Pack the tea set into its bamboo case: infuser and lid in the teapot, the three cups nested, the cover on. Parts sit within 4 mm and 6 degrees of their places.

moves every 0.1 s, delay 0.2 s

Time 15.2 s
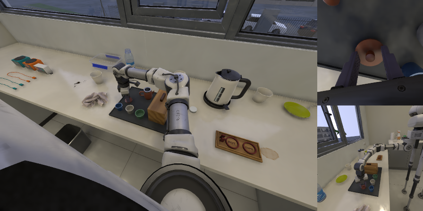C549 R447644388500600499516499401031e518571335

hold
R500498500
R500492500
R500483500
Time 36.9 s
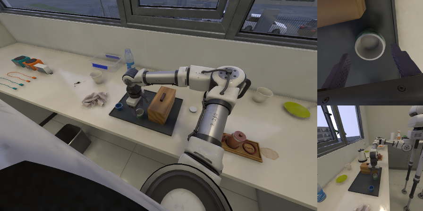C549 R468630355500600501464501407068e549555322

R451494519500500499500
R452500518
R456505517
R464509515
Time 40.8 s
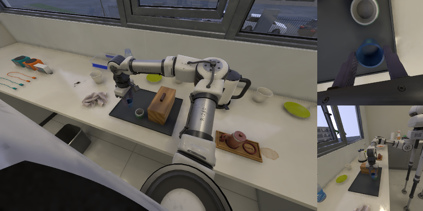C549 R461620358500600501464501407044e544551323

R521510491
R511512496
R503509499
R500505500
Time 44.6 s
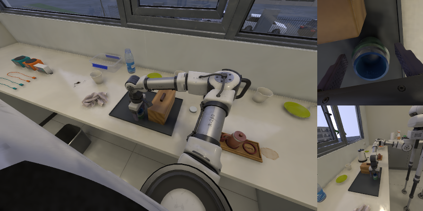C549 R471642354501600499465500406080e552561322

R500500500500500500460
R500500500500500500460
R500500500500500500460
hold
R500500500500500500460
R500500500500500500460
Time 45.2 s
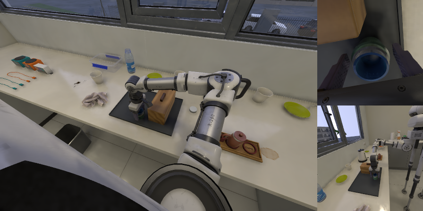C549 R471642354500600499465500406059e552561322

R500500500500500500490
R500500500500500500490
R500497500500500500490
R500489500
R500476500
R500462500
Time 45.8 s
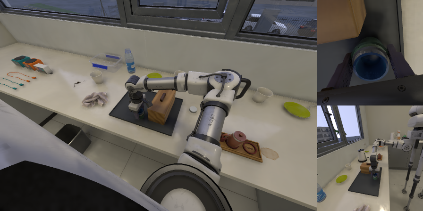C549 R471640354500600499465500406056e552561322

R500451499
R503445499
R511445497
R526449493e522482478
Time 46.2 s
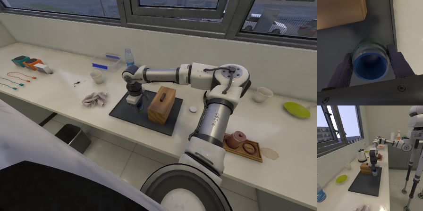C549 R471623354500600500465500406056e553552319

R542455488e536498472
R555463484e545503463
R562470482500501500500e547501455
R565477480
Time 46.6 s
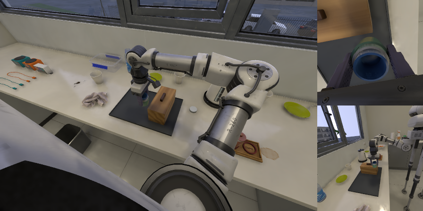C549 R486604349500600500466500406056e566548308

R567482479
R568487479
R569489478e533501437
R569492478e528503436
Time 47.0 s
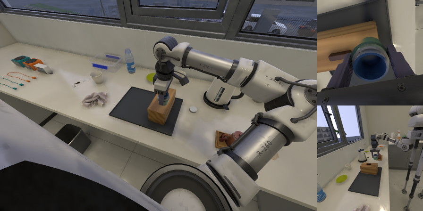C549 R512596341500600500465500406056e583549286

R570494477
R569498477
R569500476e514511440
R568502476e508507442
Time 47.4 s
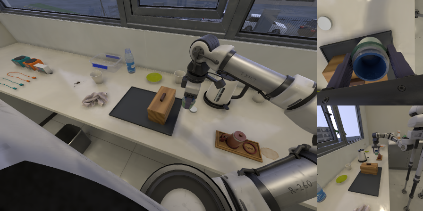C549 R540594332500600500465500406056e593552261

R569504475500500499500e501497441
R568507475e498499446
R568509475e498506453
R566512475
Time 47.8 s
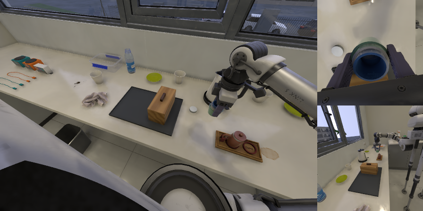C549 R567595322500600500465500406056e594553238

R565517475
R564521475
R562527476
R558534477
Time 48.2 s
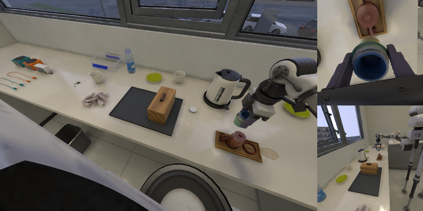C549 R593602312500600500465500406056e594560223

R550542480
R538550485
R524553491
R511549496
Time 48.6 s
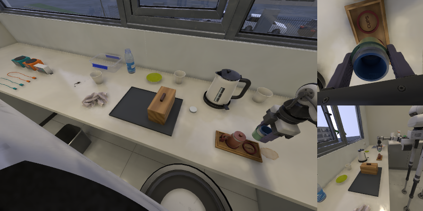C549 R613618304500600500465500406056e593570216

R503539500
R499527501
R499517501
hold
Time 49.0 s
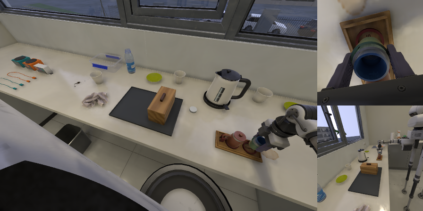C549 R616634303500600500465500406056e593578215

hold
hold
hold
R500504501
R500509501
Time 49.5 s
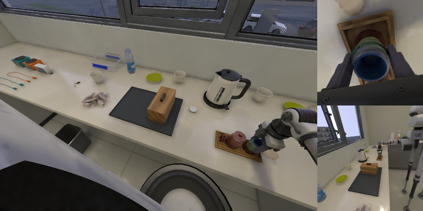C549 R616636303500600500465500406056e593579215

R499511501
R499510500
R500508500
R500505500
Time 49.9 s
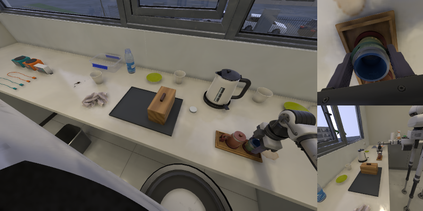C549 R616640303500600500465500406056e593581216

R500502500
hold
hold
R500501500500500500515
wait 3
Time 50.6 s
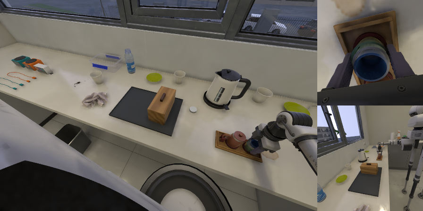C549 R616641303500600500465500406056e593581216

R500501500
hold
R500496500
R500488500
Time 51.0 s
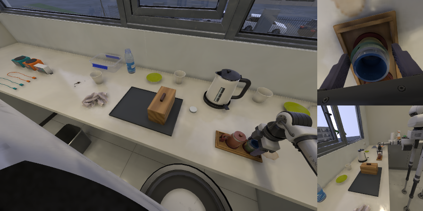C549 R616642303500600500465500406071e593581216

R500477500
R500467500
R495461503500499500500
R488458507500495500500e501482504
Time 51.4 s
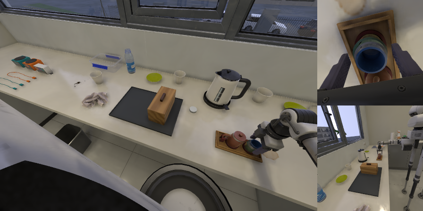C549 R616634303500600500465500406071e593577216

R477460513500491500500
R467464519500487500500
R460469524500484500500
R456475525499482500500
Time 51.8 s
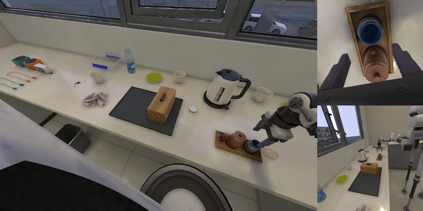C549 R608617308501600500475501403071e594569219

R454479527499481500500
R452482528500481501500
R451484528500481501500
R451487528500481501500
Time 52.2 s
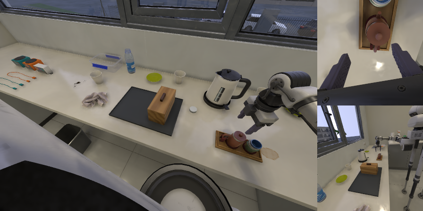C549 R590608318501600500501500400071e595564229

R451489528500480500500
R451491528500480500500
R451492528500480500500
R451494528500481501500
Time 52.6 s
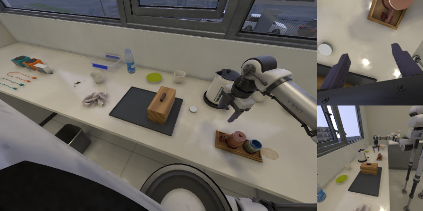C549 R570603329501600500528500404071e596560245

R451495528500480501500
R451496528501480500500
R451497528501480500500
R451499528500481500500
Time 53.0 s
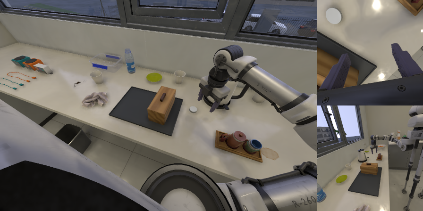C549 R550601341501600500553500415071e594558263

R451500529500481500500
R451502529500481500500
R452504528500481500500
R453506527500481500500
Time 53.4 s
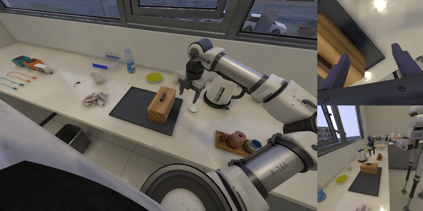C549 R531601352501600500574499432071e587557283

R456507525501482501500
R461509522501484501500
R469512518501487500500
R476515514500490500500
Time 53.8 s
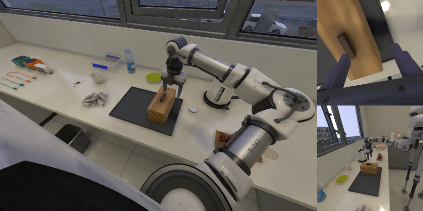C549 R513604362500600500588500453071e577558300

R484516509500494500500
R492514505
R498511501500499500500
hold
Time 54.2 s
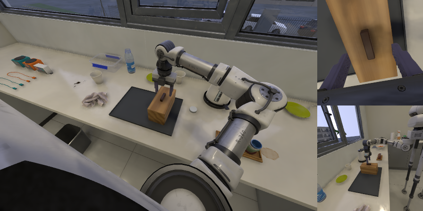C549 R506610366501600500592499461071e572561306

hold
hold
R500505502501500500466
R501511503
R501516503
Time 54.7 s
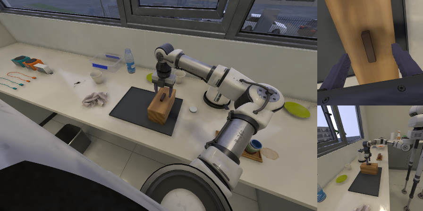C549 R506611366500600500593500462071e572562306

R500516501
R500513500
R500509500
R500505500
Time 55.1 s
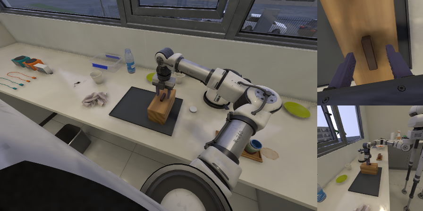C549 R506618367501600501593500462037e573565306

hold
hold
hold
R500500500500500501463
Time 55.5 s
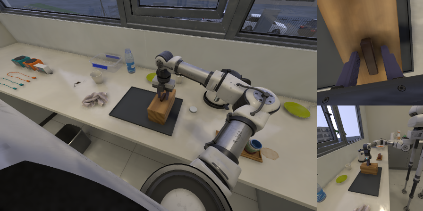C549 R506619367500600501593500462037e573566306

hold
hold
hold
hold
hold
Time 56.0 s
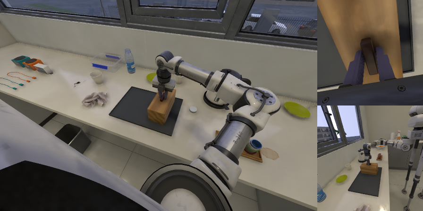C549 R506619367500600501593501462015e573566306

R500495500
R501488500
R504480498500502500500
R509475494500505500500
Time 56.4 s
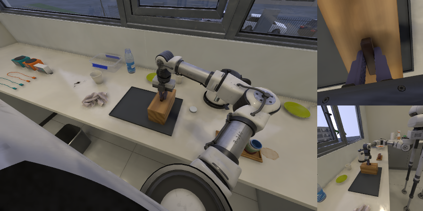C549 R506617367500600501593501462015e573565306

R518471489500508500500
R527471484500512500500
R535473479500515500500
R540475476500518500500
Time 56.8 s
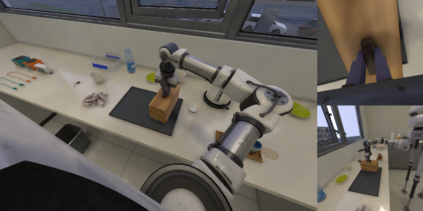C549 R513607363500600501588501453015e577560300

R543477474500519500500
R543479474499520500500
R543482474499520500500
R543483474500520500500
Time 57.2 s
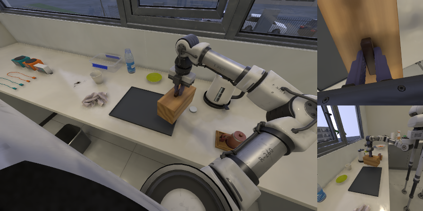C549 R529598353500600501573501432015e586555284

R544484473500519500500
R544485473500519500500e511489453
R544487474500519500500e506482452
R543488474500520500500e503483454
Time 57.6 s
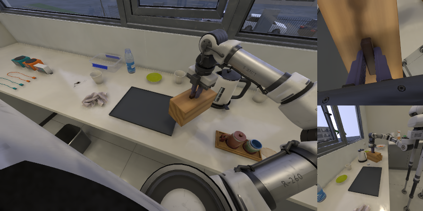C549 R546592342500600501552501414015e592552266

R543488474499520500500
R543489474500520500500
R544490474500519500500
R544491474500519500500
